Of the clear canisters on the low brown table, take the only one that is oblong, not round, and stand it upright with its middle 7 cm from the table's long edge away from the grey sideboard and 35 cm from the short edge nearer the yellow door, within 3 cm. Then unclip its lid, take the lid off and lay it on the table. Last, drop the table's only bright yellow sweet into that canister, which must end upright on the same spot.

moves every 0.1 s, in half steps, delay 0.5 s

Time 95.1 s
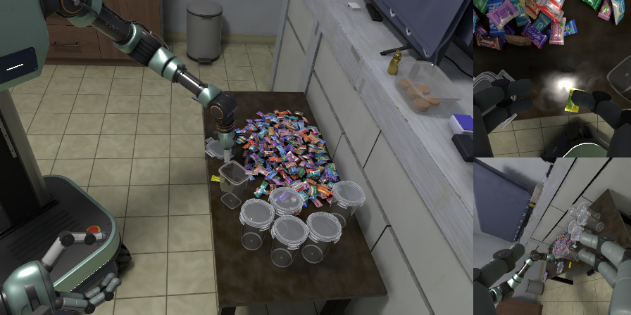C544 R458646332580512559521586454066t500458641i512541643m488541643e353659347 L516731485517599499495500400043t500530629i512471630m488471631e439647520

L480530476502508496500
L490534483501506498500
L498530488
L501526492
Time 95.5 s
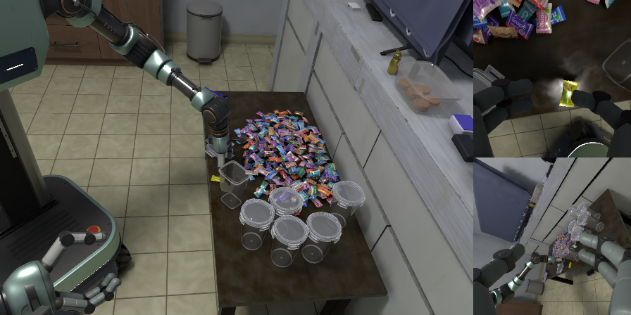C544 R458646332580512559521586454066t500458641i512541643m488541643e353659347 L511734481519598498487501401043t500530629i512471630m488471631e436649520

L500522496
L501516498
L499514502
hold
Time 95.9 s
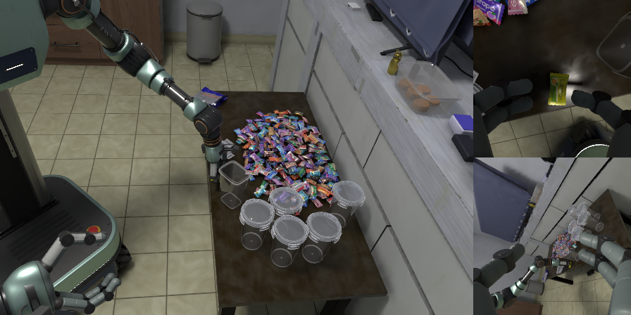C544 R458646332580512559521586454066t500458641i512541643m488541643e353659347 L507741476521598498481502402043t500530629i512471630m488471631e431654515

hold
L498502499
hold
Lt500494500i500504500m500503501
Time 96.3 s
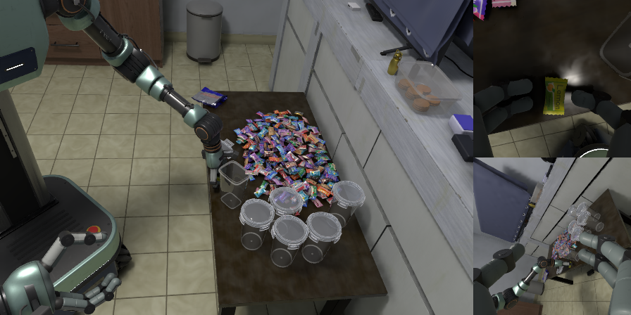C544 R458646332580512559521586454066t500458641i512541643m488541643e353659347 L508746476521598498481502402043t500530629i512471630m488471630e431657511

Lt500493500i500505500m500504501
hold
Li500505500m500504501
Li500505500m500504501
Lt500499500i500505500
Lt500498500i500505500m500504501
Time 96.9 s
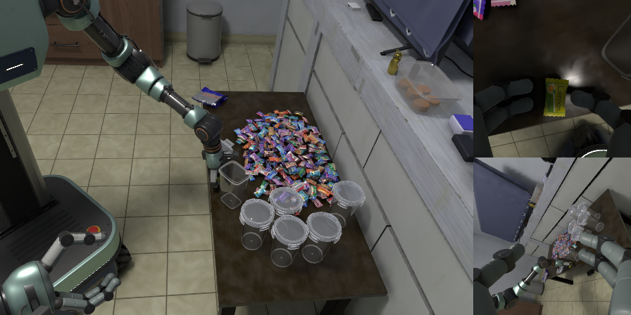C544 R458646332580512559521586454066t500458641i512541643m488541643e353659347 L508746476521598498481502402039t500528629i512472630m488471629e431657510

Lt500498500i500505500
Lt500497500i500505500m500503501
Lt500497500i500505500m500503501
Lt500497500i500505500m500503501
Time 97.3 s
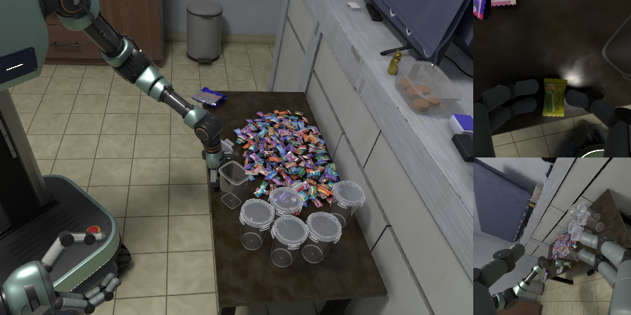C544 R458646332580512559521586454066t500458641i512541643m488541643e353659347 L508747476521598498481502402029t500523629i512478630m488476629e431657510

Lt500501500i500499500m500503502
Lt500500499i500501499m500499501
Lt500498498i500503498m500500501
hold
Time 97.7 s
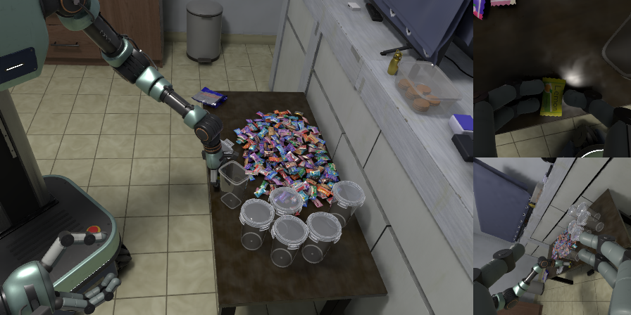C544 R458646332580512559521586454066t500458641i512541643m488541643e353659347 L508747476521598498481502402023t500521629i512484630m488479629e431657510

Lt500497499m500501500
Li500503499m500502500
Lt500496499i500504499
hold
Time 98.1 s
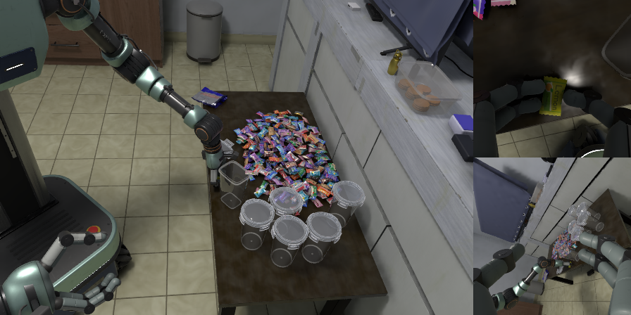C544 R458646332580512559521586454066t500458641i512541643m488541643e353659347 L508746476521598498481502402022t500521629i512484630m488480629e431657510

L497498501t500496499i500505498m500503500
L497486501
L498470504
L499450508
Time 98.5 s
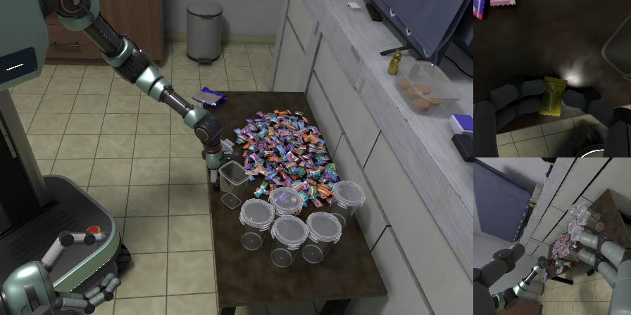C544 R458646332580512559521586454066t500458641i512541643m488541643e353659347 L508747476521598498481502402020t500520629i512485630m488480629e431657510

L498432510t500497499m500501500
L496418514
L498408514
L498402510500502500500t500496499
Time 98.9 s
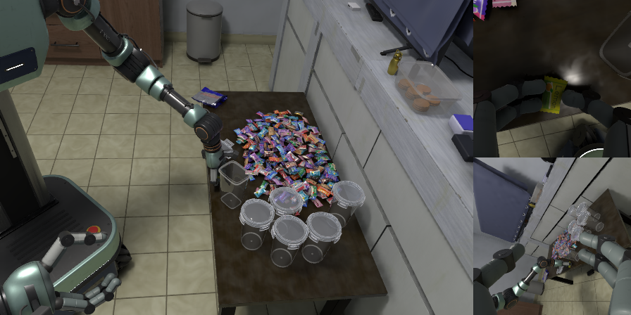C544 R458646332580512559521586454066t500458641i512541643m488541643e353659347 L508745476521598498481502402019t500519629i512485631m488481629e431657511

L498400506499504502500t500496498m500502499
L500402500499506502500t500495498i500506497
L503408488499506502500
L512428466498508504500t500496499i500505498
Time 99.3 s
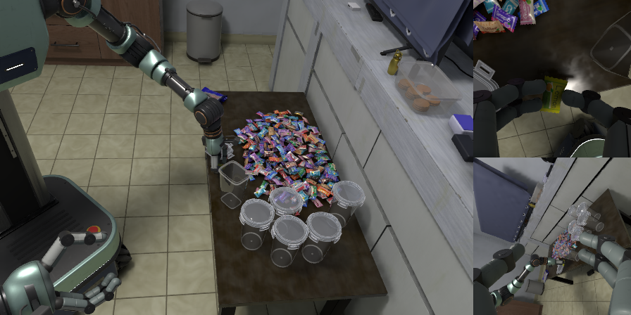C544 R458645332580512559521586454066t500458641i512541643m488541643e353659347 L507730478521598498481502402019t500520629i512485631m488482630e433649521

L523450445498508504500t500497499m500501500
L532476429499508502500i500504498
L532498422501508503500t500497498
L532506418501508503500
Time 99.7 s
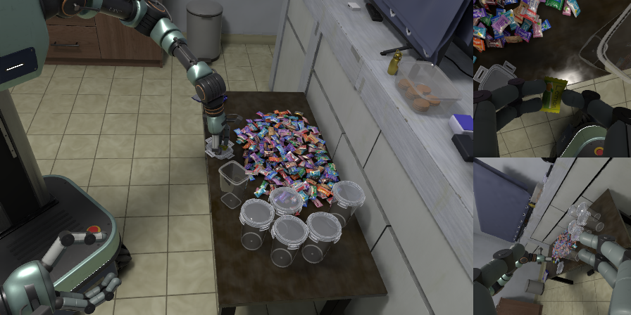C544 R458645332580512559521586454066t500458641i512541643m488541643e353659347 L508709479521598497478502402019t500519630i512485631m488482630e443628534

L530506424500506500500
L520514446500504500500
L510522472
L504514491
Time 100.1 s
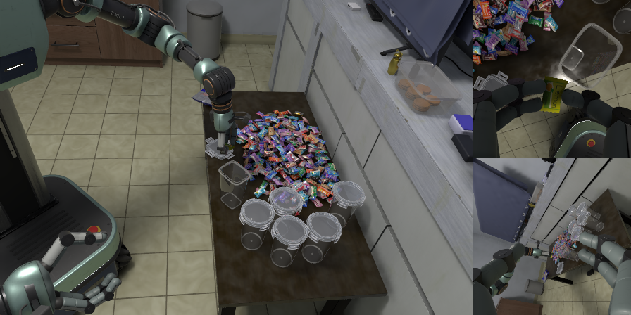C544 R458646332580512559521586454066t500458641i512541643m488541643e353659347 L513701466518598495473500404019t500519630i512485631m488482630e446634528

hold
hold
L497498501
Lt500498499i500503499
